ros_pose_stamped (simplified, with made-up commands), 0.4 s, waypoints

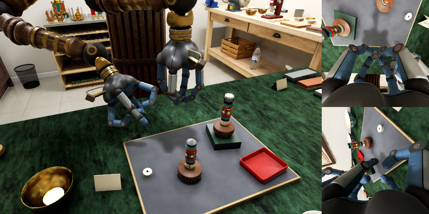R 722 107 122, 53 58 -61, -80 11 -59, 15, tips 0 0 178, 35 0 132, 0 34 132, -34 0 132. L 696 225 196, 1 0 -100, 93 -37 1, 26, tips 0 23 178, 22 -1 178, 0 -23 177, -23 -1 178. Base. Camera 1256 189 527, -83 -4 -55, -2 100 -3
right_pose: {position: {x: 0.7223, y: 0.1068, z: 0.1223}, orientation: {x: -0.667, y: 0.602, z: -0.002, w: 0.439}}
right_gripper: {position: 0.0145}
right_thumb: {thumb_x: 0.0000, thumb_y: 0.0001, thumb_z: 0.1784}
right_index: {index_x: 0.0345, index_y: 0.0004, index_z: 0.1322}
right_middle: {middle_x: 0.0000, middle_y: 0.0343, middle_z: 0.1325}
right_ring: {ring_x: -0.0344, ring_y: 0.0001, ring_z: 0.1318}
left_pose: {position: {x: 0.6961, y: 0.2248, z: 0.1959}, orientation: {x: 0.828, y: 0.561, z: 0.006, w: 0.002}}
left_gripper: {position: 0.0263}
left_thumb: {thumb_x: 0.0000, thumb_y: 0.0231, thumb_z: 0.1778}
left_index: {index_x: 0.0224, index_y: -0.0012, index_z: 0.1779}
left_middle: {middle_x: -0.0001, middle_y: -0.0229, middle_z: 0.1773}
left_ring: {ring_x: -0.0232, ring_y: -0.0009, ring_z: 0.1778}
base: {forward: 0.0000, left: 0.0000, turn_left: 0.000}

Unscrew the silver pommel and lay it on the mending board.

right_pose: {position: {x: 0.7209, y: 0.1052, z: 0.1223}, orientation: {x: -0.668, y: 0.602, z: -0.001, w: 0.437}}
right_gripper: {position: 0.0143}
right_index: {index_x: 0.0346, index_y: 0.0004, index_z: 0.1321}
right_middle: {middle_x: 0.0000, middle_y: 0.0344, middle_z: 0.1324}
right_ring: {ring_x: -0.0344, ring_y: 0.0001, ring_z: 0.1317}
left_pose: {position: {x: 0.6781, y: 0.2231, z: 0.0879}, orientation: {x: 0.837, y: 0.546, z: 0.003, w: 0.001}}
left_gripper: {position: 0.0116}
left_thumb: {thumb_x: 0.0000, thumb_y: 0.0104, thumb_z: 0.1710}
left_index: {index_x: 0.0006, index_y: -0.0013, index_z: 0.1659}
left_middle: {middle_x: 0.0006, middle_y: -0.0058, middle_z: 0.1683}
left_ring: {ring_x: -0.0024, ring_y: 0.0003, ring_z: 0.1661}
